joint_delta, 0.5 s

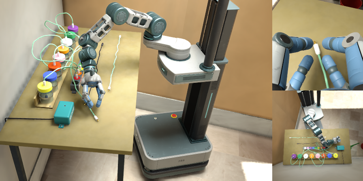R joints 32 -49 59 79 -52 14 88, 602 309 72, -2 80 -60, 72 -41 -56, 30, tips 0 -24 157, 24 0 158, 0 25 158, -25 0 157. Torso joints 582. Base. Camera 734 1453 1049, -23 -76 -61, -97 24 6

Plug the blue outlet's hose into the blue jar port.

R360670640288379637503501t500499500i501500500m500500500r499500501 B500500500
